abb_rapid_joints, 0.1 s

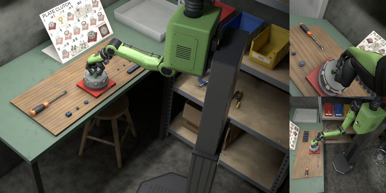R joints 11 1 88 -62 1, 554 -162 965, 1 0 -100, 100 -2 1, 0, tips 15 35 107, 20 54 109, 6 45 70, -10 41 62. Torso joints 928. Base. Camera -224 1238 2317, 24 -68 -69, -93 -37 4
MoveAbsJ [11.0,0.8,88.2,-61.9,1.2], vmax, fine, tool0;
g_MoveTo 0.0;
Set_thumb [15.0,34.6,106.9];
Set_index [20.4,53.7,108.9];
Set_middle [6.5,44.6,69.5];
Set_ring [-9.9,41.1,61.8];
Set_torso [928.2];
Set_base [0.0,0.0,0.0];

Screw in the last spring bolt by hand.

MoveAbsJ [11.0,0.8,88.1,-61.8,1.2], vmax, fine, tool0;
Set_thumb [19.6,42.8,102.9];
Set_index [20.4,47.7,104.9];
Set_middle [6.5,44.6,68.8];
Set_ring [-9.9,40.9,61.1];
